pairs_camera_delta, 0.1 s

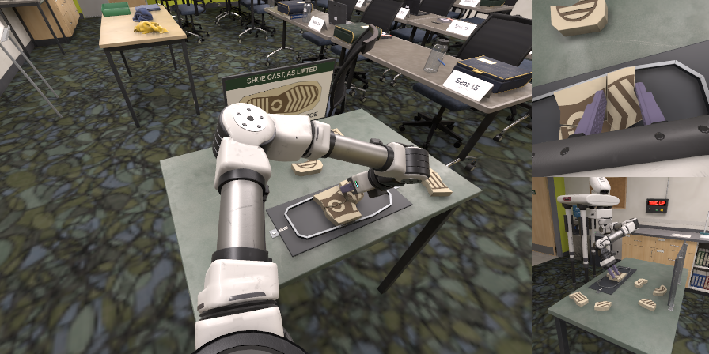R 254 29 731, -23 24 94, 92 -26 29, 41. Base. Head -9 44. Camera 578, 0 -72 -69

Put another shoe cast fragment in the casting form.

position x=+0 y=+4 z=+3 rotation rx=-0.3 ry=-0.3 rz=+0.4 grip=-6 | base forward=+0 left=+0 turn_left=+0.0
